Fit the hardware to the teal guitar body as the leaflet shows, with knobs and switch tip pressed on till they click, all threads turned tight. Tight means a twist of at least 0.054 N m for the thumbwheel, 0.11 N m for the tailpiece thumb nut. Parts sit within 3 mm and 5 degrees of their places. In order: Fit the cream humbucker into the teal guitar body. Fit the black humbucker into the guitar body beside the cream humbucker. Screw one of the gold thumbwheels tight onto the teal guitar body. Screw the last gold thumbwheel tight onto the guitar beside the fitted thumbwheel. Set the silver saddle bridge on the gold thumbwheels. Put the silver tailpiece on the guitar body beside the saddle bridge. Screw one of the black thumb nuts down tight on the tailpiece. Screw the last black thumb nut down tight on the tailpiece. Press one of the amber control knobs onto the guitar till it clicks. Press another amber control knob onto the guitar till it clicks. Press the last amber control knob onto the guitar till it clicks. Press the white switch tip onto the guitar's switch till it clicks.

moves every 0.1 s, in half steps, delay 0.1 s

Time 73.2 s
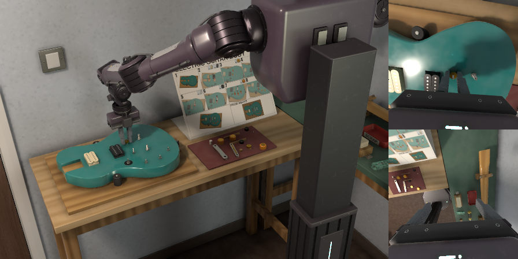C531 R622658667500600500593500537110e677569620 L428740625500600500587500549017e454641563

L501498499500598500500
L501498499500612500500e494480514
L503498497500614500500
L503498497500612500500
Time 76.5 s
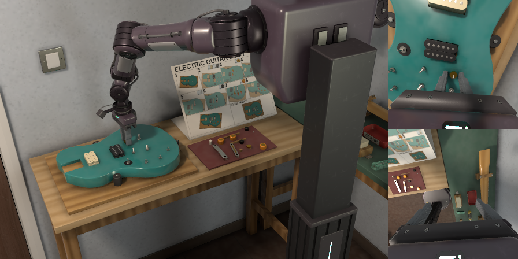C531 R622658667500600500593500537110e677570620 L428740625500600500431500572026e450621572

L500498497500386500500
L503498497500388500500
L501498496500388500500
L501498499500388500500
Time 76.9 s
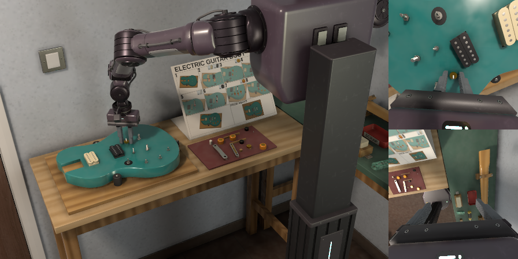C531 R622658667500600500593500537110e677570620 L428740625500600500400500504026e450625569

L501498499500386500500
L501498499500386500500
L501498499500388500500
L501498499500388500500
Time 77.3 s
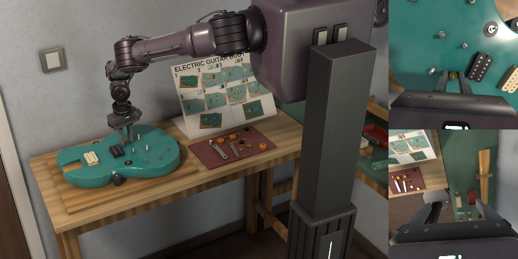C531 R622658667500600500593500537110e677570620 L428740625500600500432500426026e451629567

L501498496500386500500
L503498497500386500500
L501498499500388500500e507512504
L501498499500388500500
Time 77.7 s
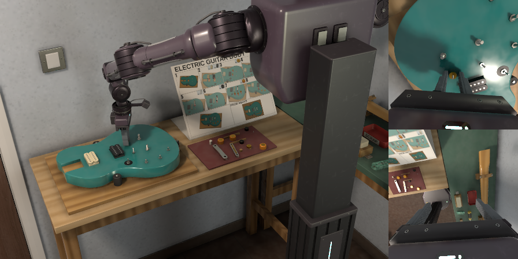C531 R622658667500600500593500537110e677570620 L428740625500600500513500401026e451633565

L501498499500386500500
L503500497500386500500
L501498499500388500500
L503498497500388500500
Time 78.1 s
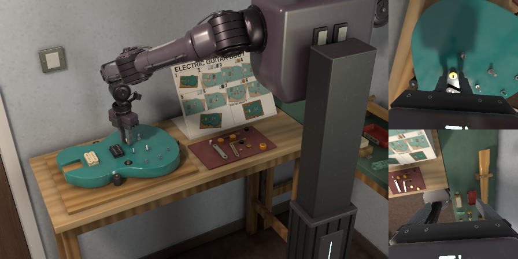C531 R622658667500600500593500537110e677569620 L428740625500600500589500455026e453637563

L503498497500386500500
L501498496500386500500
L500498497500404500474
L501498499500450500500
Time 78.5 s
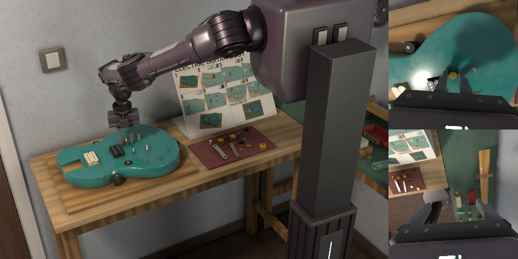C531 R622658667500600500593500537110e677569620 L428740625500600500593500537026e454641562

hold
hold
L501498499500500500500
hold
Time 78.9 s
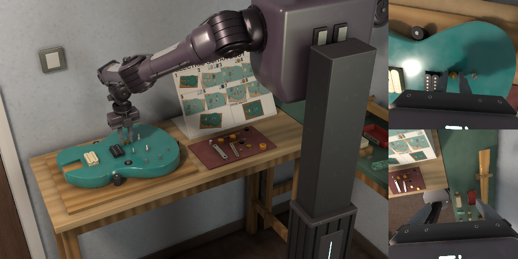C531 R622658667500600500593500537110e677569620 L428740625500600500587500549018e454641562

L501498499500518500500
L501498499500562500500
L501498499501598501500
L501498499501612501500e493480510
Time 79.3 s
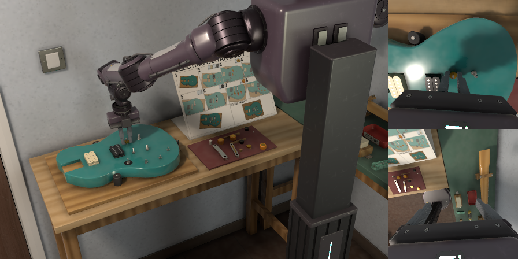C531 R622658667500600500593500537110e677569620 L428740625500600500598500520017e454640563

L501498499500614500500
L501498499500612500500
L503498497500612500500
L503498497501614501500
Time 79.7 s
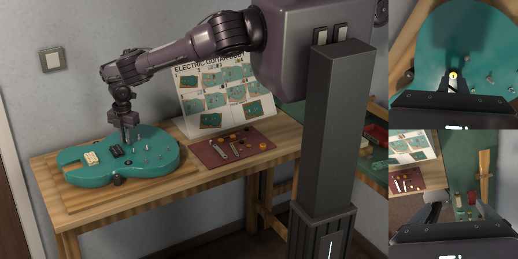C531 R622658667500600500593500537110e677569620 L428740625500600500585500447017e453637564

L503498497501614501500
L503498497500616500500
L503498497499614501500
L501498499500614500500
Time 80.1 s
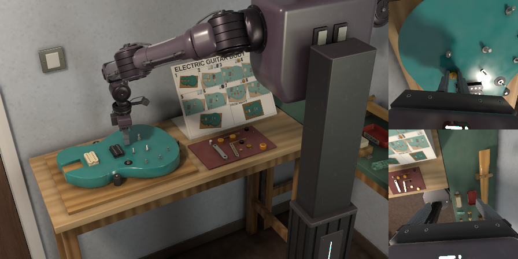C531 R622658667500600500593500537110e677569620 L428740625500600500515500401018e451633565

L501498499500616500500e500480517
L501498499501614501500
L501498499500614500500
L501498499500614500500
